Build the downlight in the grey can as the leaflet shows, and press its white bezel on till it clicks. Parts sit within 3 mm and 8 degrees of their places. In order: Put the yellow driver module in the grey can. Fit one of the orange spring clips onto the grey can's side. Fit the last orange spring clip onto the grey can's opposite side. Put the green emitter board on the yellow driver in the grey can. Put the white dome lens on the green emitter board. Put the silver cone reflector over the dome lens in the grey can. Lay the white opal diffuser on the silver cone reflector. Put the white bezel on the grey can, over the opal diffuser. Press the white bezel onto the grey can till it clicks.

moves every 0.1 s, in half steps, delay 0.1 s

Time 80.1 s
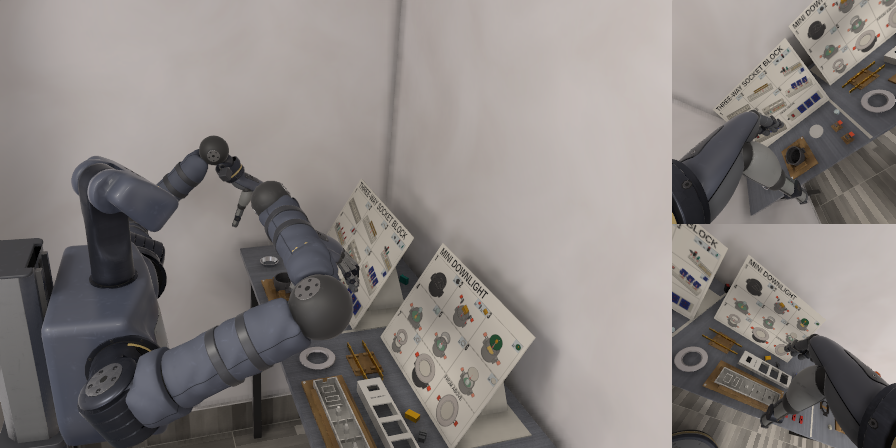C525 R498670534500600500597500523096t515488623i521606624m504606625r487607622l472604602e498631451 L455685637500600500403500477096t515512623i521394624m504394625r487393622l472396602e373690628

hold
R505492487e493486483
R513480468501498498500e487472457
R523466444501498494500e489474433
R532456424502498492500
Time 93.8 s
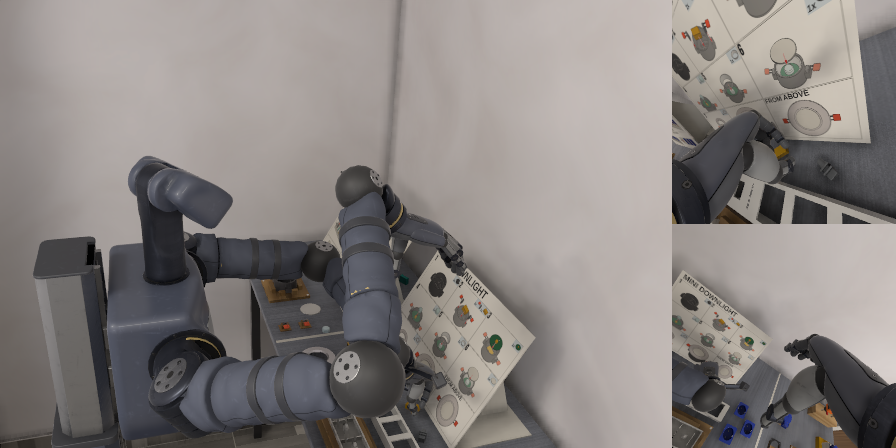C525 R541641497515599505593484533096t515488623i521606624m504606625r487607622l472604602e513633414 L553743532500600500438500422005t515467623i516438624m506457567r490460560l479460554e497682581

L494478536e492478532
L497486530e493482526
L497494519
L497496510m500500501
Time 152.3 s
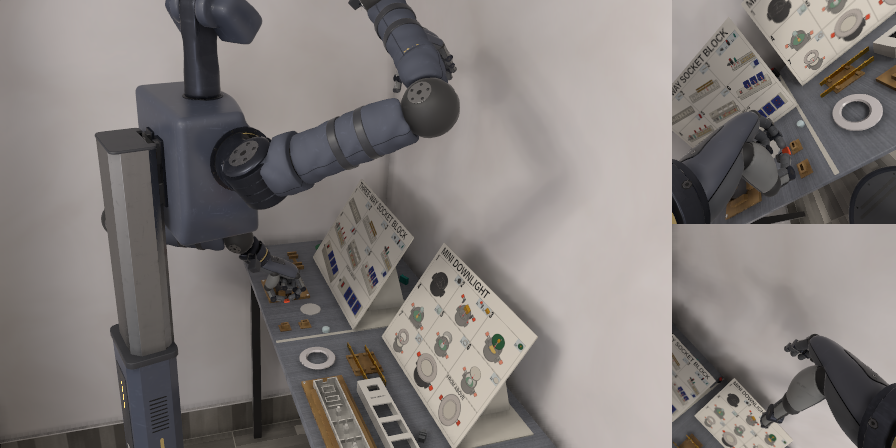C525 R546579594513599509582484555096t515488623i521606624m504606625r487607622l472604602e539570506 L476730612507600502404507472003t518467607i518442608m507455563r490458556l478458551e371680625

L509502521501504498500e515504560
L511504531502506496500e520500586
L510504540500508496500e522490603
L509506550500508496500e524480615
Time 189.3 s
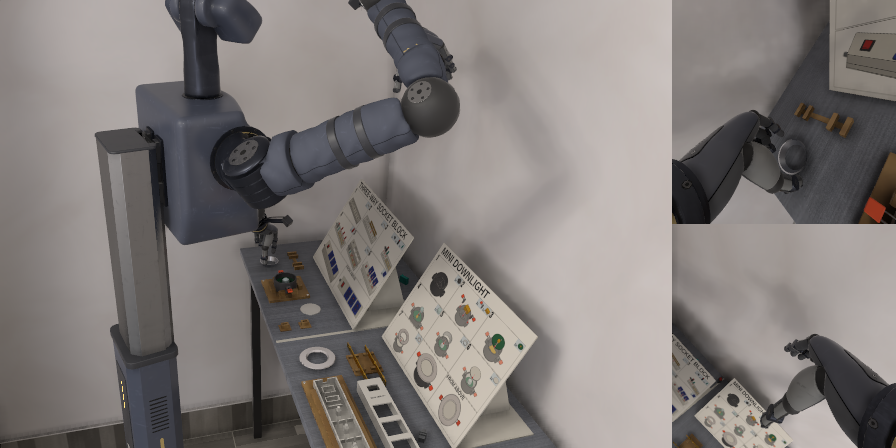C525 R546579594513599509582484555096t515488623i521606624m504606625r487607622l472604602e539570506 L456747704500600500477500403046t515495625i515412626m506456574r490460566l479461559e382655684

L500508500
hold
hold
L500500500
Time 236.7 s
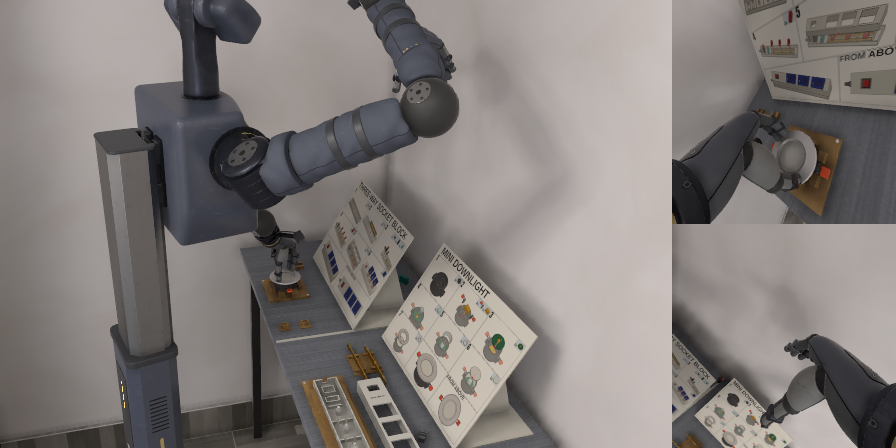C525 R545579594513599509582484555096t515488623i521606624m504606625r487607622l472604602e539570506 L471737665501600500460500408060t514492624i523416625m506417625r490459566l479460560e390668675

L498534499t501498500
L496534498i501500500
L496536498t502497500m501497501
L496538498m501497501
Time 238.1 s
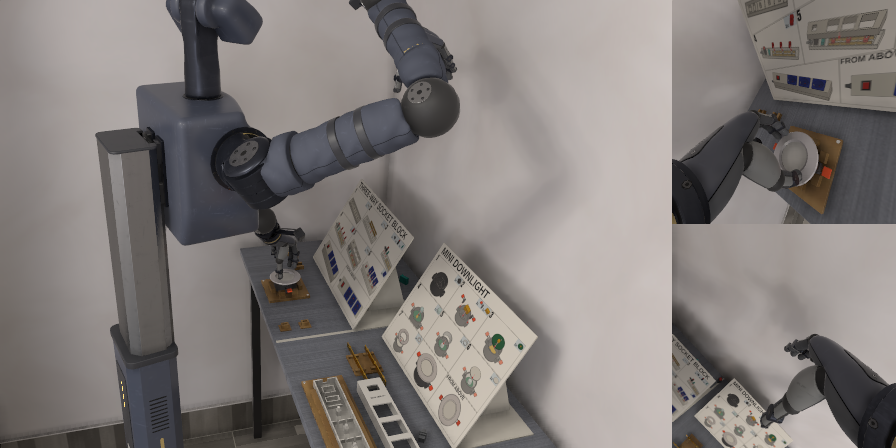C525 R546579594513599509582484555096t515488623i521606624m504606625r487607622l472604602e539570506 L471735665500600500460500408060t517488625i524415625m507412626r490459566l479460560e390668677

hold
Lt499505500i500497500m500498499
Lt500512500i500488501m500488500
Lt500519499i500484501m500481500
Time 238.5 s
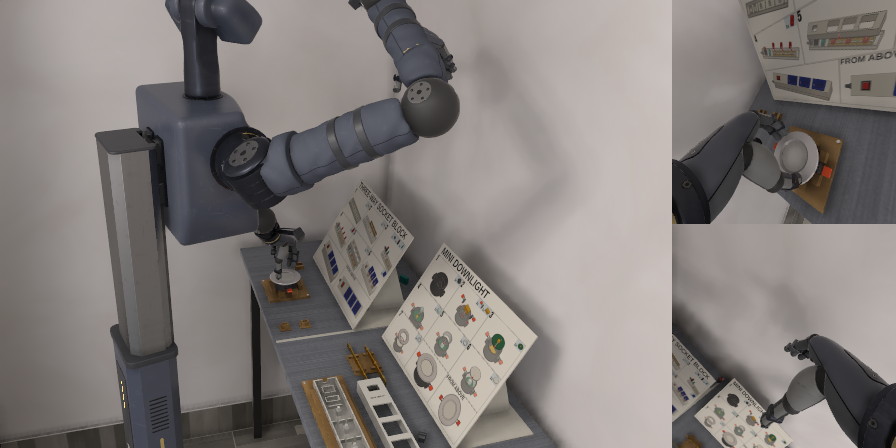C525 R546579594513599509582484555096t515488623i521606624m504606625r487607622l472604602e539570506 L471735665500600500460500408069t515495625i524410626m507411625r490459566l479460560e390668677

hold
Li500493499
L500500500
hold
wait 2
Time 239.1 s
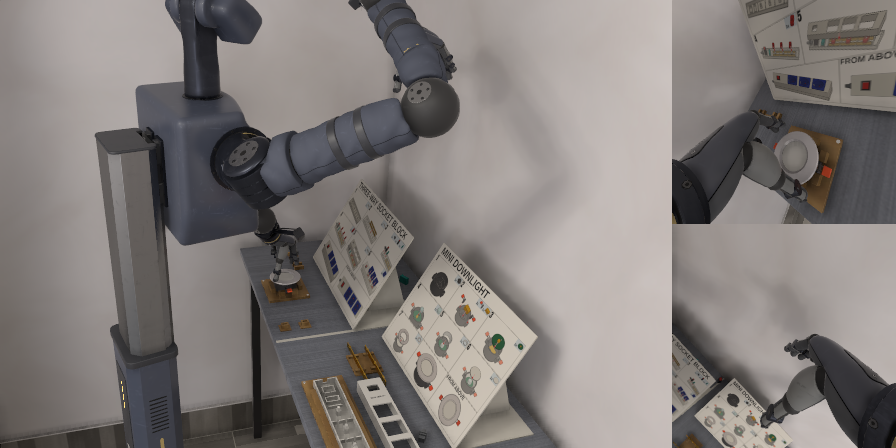C525 R546579594513599509582484555096t515488623i521606624m504606625r487607622l472604602e539570506 L471735664500600499460500408096t515510624i524396625m507396626r490459566l479460560e390668676

hold
L500504500
L500506500
L500508500
L500510500
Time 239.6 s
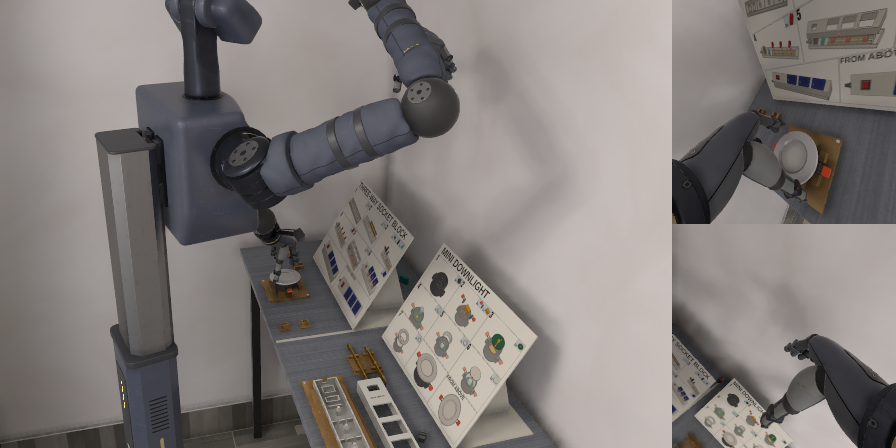C525 R546579594513599509582484555096t515488623i521606624m504606625r487607622l472604602e539570506 L471736665500600500460500408096t515510624i524396625m507396626r490459566l479460560e390668676

L498514499
L498516499
L500518500
L500512500
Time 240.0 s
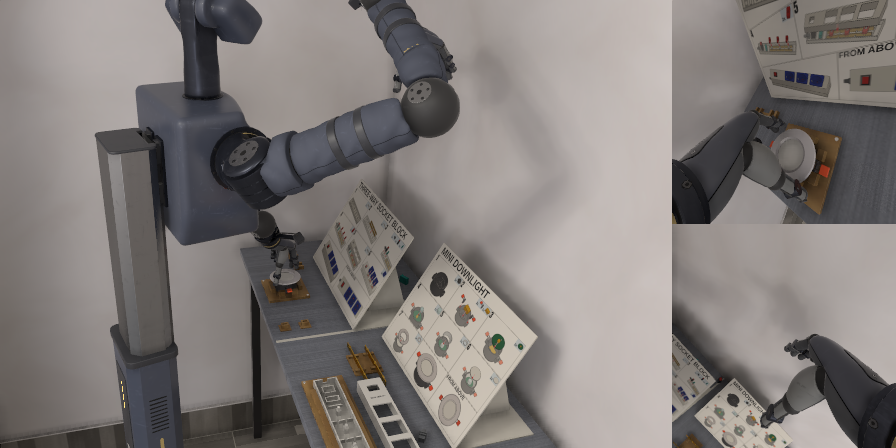C525 R546579594513599509582484555096t515488623i521606624m504606625r487607622l472604602e539570506 L471739664500600500460500408096t515510624i524396625m507396626r490459566l479460560e390669675

hold
L500500500
hold
Lt500494501i500504501m500503500
Lt500493501m500504500
Li500504500m500504500
Lt500496500i500503500m500504500
Lt500496500i500503500m500504500
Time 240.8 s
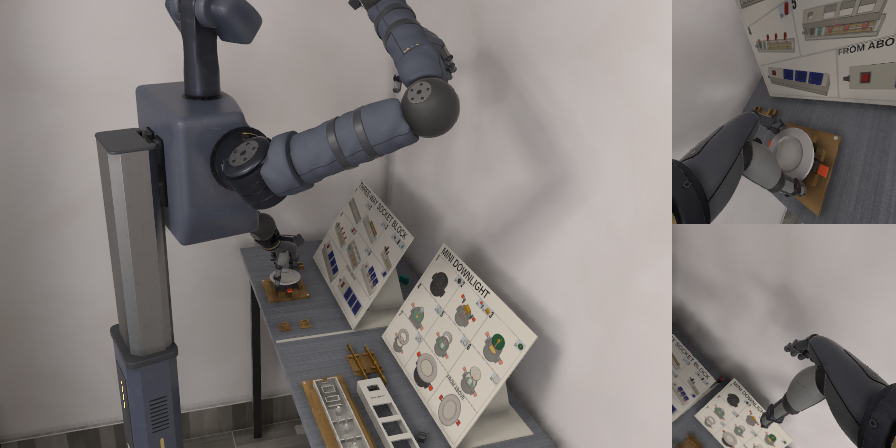C525 R546579594513599509582484555096t515488623i521606624m504606625r487607622l472604602e539570506 L471740664500600500460500408087t515503624i524402626m507401625r490459566l479460560e390669675

Lt500501500i500504500m500505500
Li500499500m500505500
Lt500495501i499500500m500501500l500500499
Lt500486501i499503501m500502500r500500497l500500498
Lt500481501i499507501m500505500l500500497
Lt500484501m500507500r500500497l501500497
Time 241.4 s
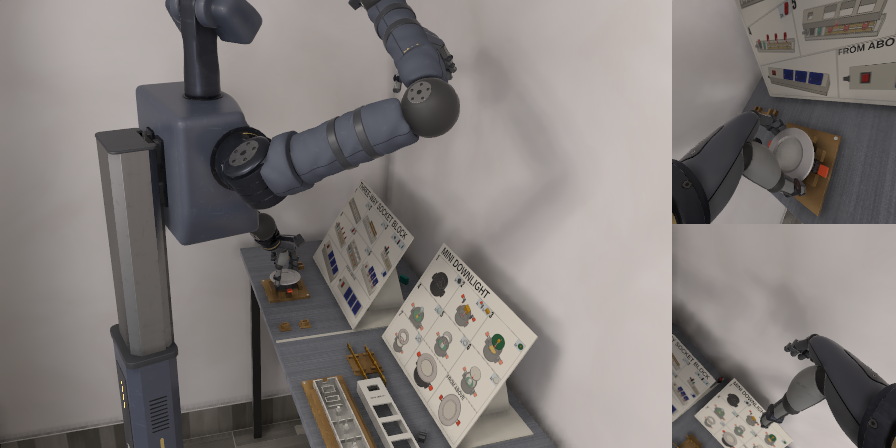C525 R546579594513599509582484555096t515488623i521606624m504606625r487607622l472604602e539570506 L471740664500600499460500408085t516502625i524402626m507403625r490459566l479460559e390669675

Lt500486501i500508501m500509500r500500497
Ll501499498
Lr499500497l500500498
hold
Li499507501m500508500r500500497l500500498
hold
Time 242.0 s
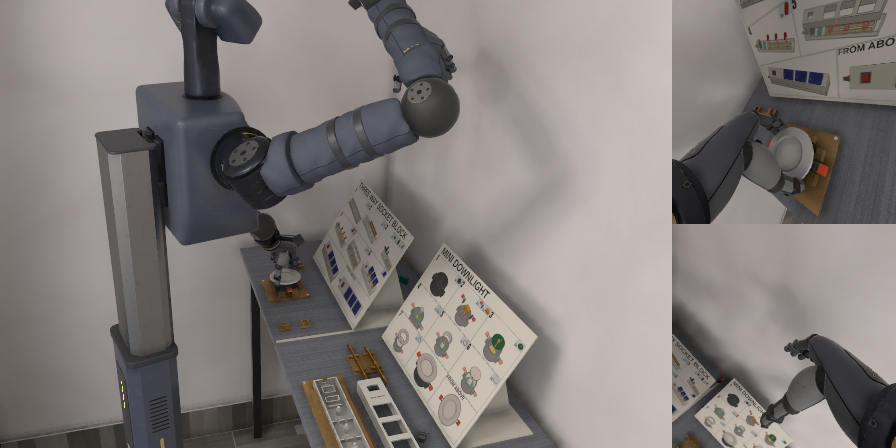C525 R546579594513599509582484555096t515488623i521606624m504606625r487607622l472604602e539570506 L471740664500600500460500408083t515501625i524403626m507403625r490460559l479460554e390669675

hold
L500496500502500501500r500499498l500499498
L500492500
hold
Lr499499499l500499499
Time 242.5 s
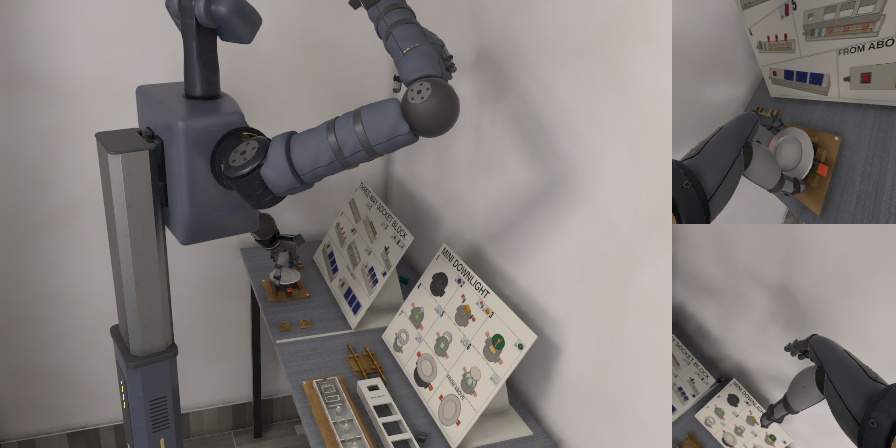C525 R546579594513599509582484555096t515488623i521606624m504606625r487607622l472604602e539570506 L471739665499600500460500408083t515501625i524403626m507403625r490459557l478459552e390669675

hold
hold
Lr500498499
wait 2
L501502498
L501506498
hold
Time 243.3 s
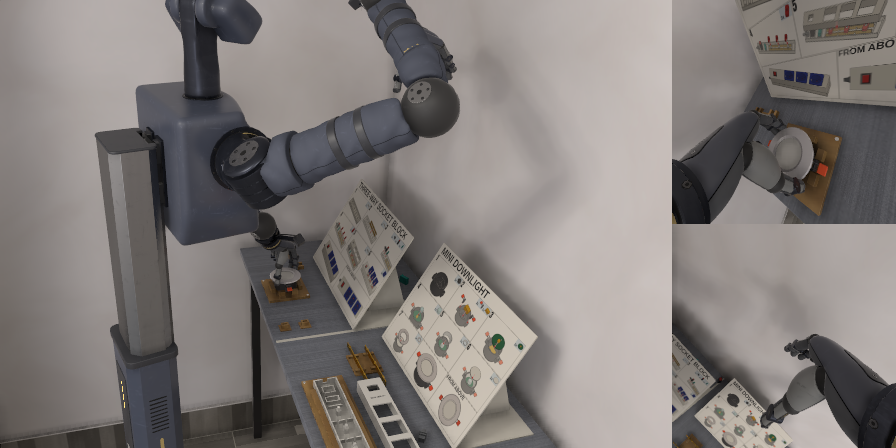C525 R546579594513599509582484555096t515488623i521606624m504606625r487607622l472604602e539570506 L471740664500600500460500408083t515501625i524403626m507403625r490457556l478458551e391669675

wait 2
Lt500493501i500504501m500504500
Lt499500500i500501500m500501500
Lt500501500i500498500m500498500
Lt500502500i500497500m500497500
Lt500503500i500496500m500496500
Lt500506499i500496499m500495500r500501502l500501501
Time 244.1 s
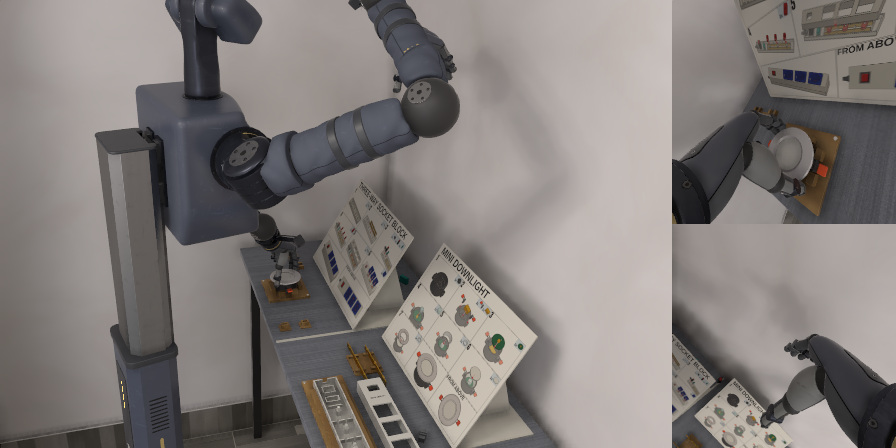C525 R546579594513599509582484555096t515488623i521606624m504606625r487607622l472604602e539570506 L471740664500600500460500408089t515504625i524399626m507400625r490457556l478458551e391669675

Lt500506499r500504504l501503503
Lr500501505l500501504
Lr500501503l500501503
Li500496499r500499504l500499504
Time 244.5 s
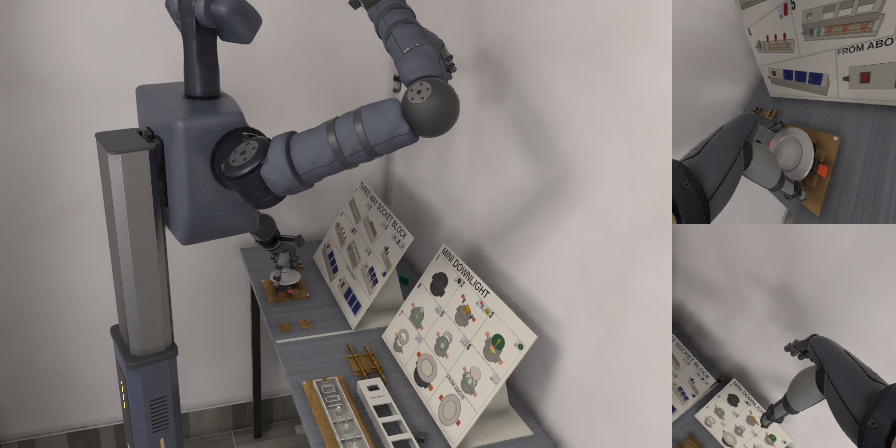C525 R546579594513599509582484555096t515488623i521606624m504606625r487607622l472604602e539570506 L471740664500600500460500408096t515510624i524400626m507396625r490459560l478460554e391669675

L498490499i500495498r500500504l501501504
L498472499l501501504
L492452498i500498499r500500502
L480434496e485472524
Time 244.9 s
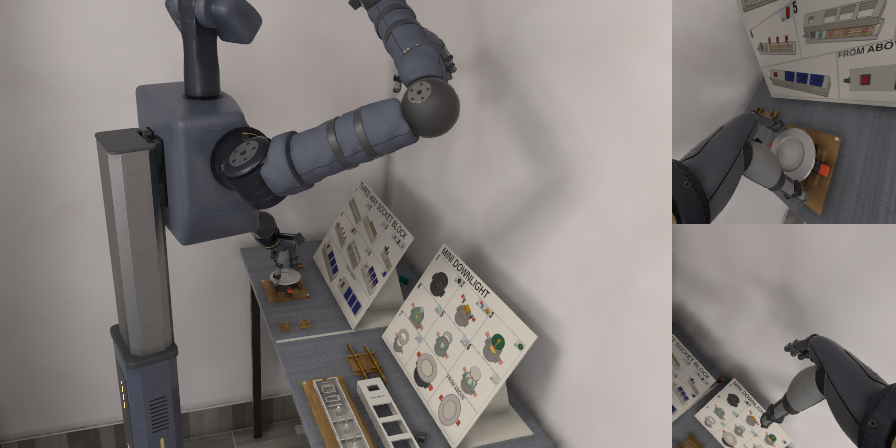C525 R546579594513599509582484555096t515488623i521606624m504606625r487607622l472604602e539570506 L471736664500600500460500408096t515510624i524399626m507396625r490459564l479461559e389668676

L468428492i500497499r500501501
L459428487r500501501
L457438486
L465452490
